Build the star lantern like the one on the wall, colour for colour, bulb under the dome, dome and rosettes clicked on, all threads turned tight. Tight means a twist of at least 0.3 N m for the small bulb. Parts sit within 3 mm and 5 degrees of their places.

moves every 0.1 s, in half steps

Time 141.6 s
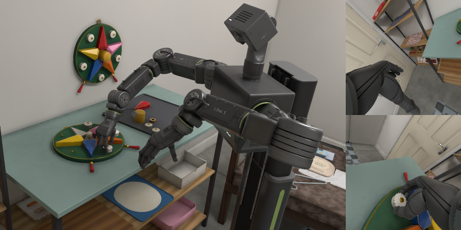C526 R455694567501600500461500408029t513517605i521559605m505559605r492536547l481535543e506621642 L506638467500600500595500530081t513510603i518411604m503410605r489410602l476412586e576585414

R502512502
R502512502
R502514502t502534486
R502514502
hold
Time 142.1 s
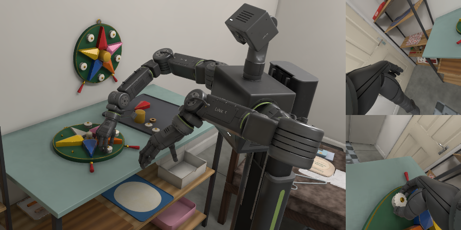C526 R455695566500600500461500408029t513517604i521559605m505559605r492536547l481535543e505621641 L507638467500600500595500530081t513510603i518411604m503410605r489410602l476412586e576585414

R502506502
R502500502
hold
R502500504
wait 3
Rt501526492i498486496m500487496
Rt500509498i499495499m500496499
Rt500499500i500501500m500501500
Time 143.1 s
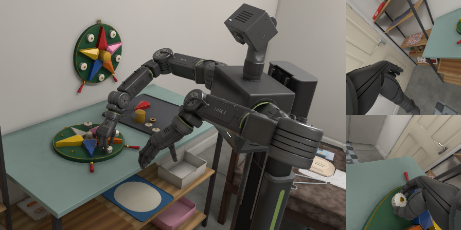C526 R455694566500600500461500408030t513517604i521560605m505559605r492536547l481535543e506621641 L506638467500600500595500530081t513510603i518411604m503410605r489410602l476412586e576585414

Rt500499500i500501500
Rt500498500i500501500m500501500
R502498500t500498500i500501500m500502500
R502482500t500495500i500505500m500505500r500499501l500499501
R506462503t500494500i499508500m500508499l501498502
